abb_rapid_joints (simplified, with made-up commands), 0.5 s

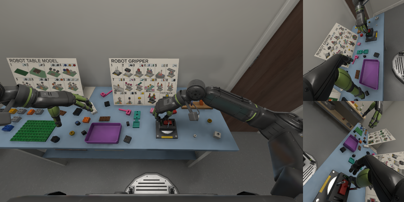R joints 61 43 -67 115 86 -63 -23, 389 -50 936, 2 5 -100, 6 100 5, 8, tips 15 36 124, 24 59 126, 6 58 125, -10 40 66, -21 40 59. L joints 79 96 -71 129 108 -61 -20, 337 304 1039, 0 0 -100, -63 77 0, 96, tips 15 12 123, 21 -106 124, 4 -106 125, -13 -107 122, -28 -104 102. Torso joints 435. Base. Head 0 49. Camera 100 1 1402, 66 0 -75, 0 -100 0
T_ROB_R: MoveAbsJ [61.0,42.9,-67.4,114.7,85.6,-62.8,-23.2], v10, fine, tool0;
T_ROB_R: g_MoveTo 8.1;
T_ROB_R: Set_thumb [14.9,35.5,124.2];
T_ROB_R: Set_index [23.9,59.0,125.6];
T_ROB_R: Set_middle [6.4,58.3,125.4];
T_ROB_R: Set_ring [-9.7,40.0,65.7];
T_ROB_R: Set_little [-21.3,39.6,58.8];
T_ROB_L: MoveAbsJ [79.4,95.8,-70.8,128.8,107.8,-61.0,-19.6], v10, fine, tool0;
T_ROB_L: g_MoveTo 96.0;
T_ROB_L: Set_thumb [15.1,12.0,123.1];
T_ROB_L: Set_index [21.1,-105.7,124.2];
T_ROB_L: Set_middle [4.0,-106.2,125.3];
T_ROB_L: Set_ring [-12.5,-106.9,121.5];
T_ROB_L: Set_little [-28.1,-104.4,102.2];
Set_torso [435.2];
Set_base [0.0,0.0,0.0];
Set_head [0.0,48.7];

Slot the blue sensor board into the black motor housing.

T_ROB_R: MoveAbsJ [62.2,43.1,-68.3,114.8,86.2,-62.4,-23.0], v10, fine, tool0;
T_ROB_R: g_MoveTo 8.3;
T_ROB_R: Set_thumb [14.9,36.2,124.2];
T_ROB_R: Set_index [23.9,59.1,125.6];
T_ROB_R: Set_middle [6.4,58.4,125.3];
T_ROB_R: Set_ring [-9.7,40.0,65.8];
T_ROB_R: Set_little [-21.1,38.6,60.0];
T_ROB_L: MoveAbsJ [79.3,95.8,-70.8,128.8,107.8,-61.0,-19.6], v10, fine, tool0;
Set_head [-0.1,48.7];
